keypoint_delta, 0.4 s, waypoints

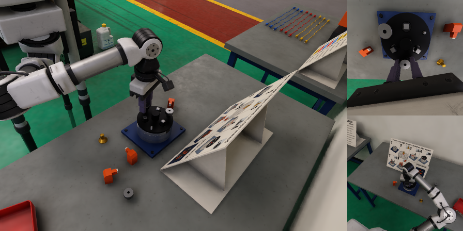R -32 525 555, 1 100 0, -44 0 -90, 26. Base. Camera 1467, 8 71 70, 99 -12 0

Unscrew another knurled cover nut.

R500500500461500488536500513 B500500500
